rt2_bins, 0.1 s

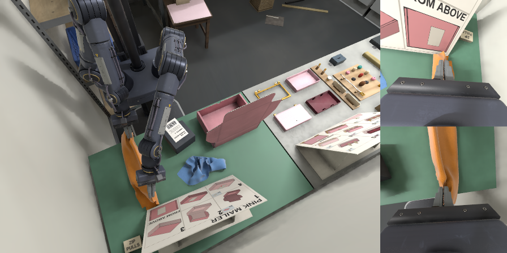R 373 -173 902, 38 -18 -91, -2 -98 19, 2. L 677 -166 900, 55 -34 -76, -9 -93 35, 2. Base. Camera 859 -40 1754, -42 16 -89, 41 91 -3

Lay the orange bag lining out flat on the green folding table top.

0 127 136 122 125 129 129 245 128 136 120 128 128 127 245 128 128 128
